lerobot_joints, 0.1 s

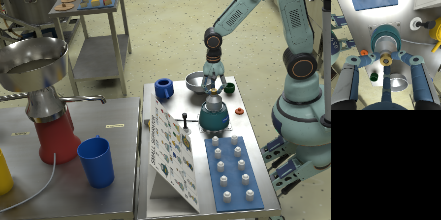R joints 6 -1 129 1 41 30, 316 -32 183, 0 0 -100, 81 -59 0, 30, tips 0 -23 145, 21 10 146, -18 14 146. Torso joints 183. Base. Camera 488 1333 1063, 3 -82 -58, -100 2 -9
{"j1.pos": 5.6, "j2.pos": -0.9, "j3.pos": 129.4, "j4.pos": 1.3, "j5.pos": 41.0, "j6.pos": 29.8, "grip.pos": 21, "thumb_x.pos": 0.0, "thumb_y.pos": -23.2, "thumb_z.pos": 145.4, "index_x.pos": 20.7, "index_y.pos": 10.3, "index_z.pos": 145.6, "middle_x.pos": -17.6, "middle_y.pos": 13.7, "middle_z.pos": 145.9, "t1.pos": 183.4, "forward.pos": 0.0, "left.pos": 0.0, "turn_left.pos": 0.0}

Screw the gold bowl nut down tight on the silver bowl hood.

{"j1.pos": 5.7, "j2.pos": -1.0, "j3.pos": 129.4, "j4.pos": 1.3, "j5.pos": 41.0, "j6.pos": 26.5, "grip.pos": 22, "thumb_x.pos": 0.0, "thumb_y.pos": -23.7, "thumb_z.pos": 145.4, "index_x.pos": 21.6, "index_y.pos": 10.4, "index_z.pos": 145.6, "middle_x.pos": -17.9, "middle_y.pos": 14.0, "middle_z.pos": 144.9, "t1.pos": 183.4, "forward.pos": 0.0, "left.pos": 0.0, "turn_left.pos": 0.0}
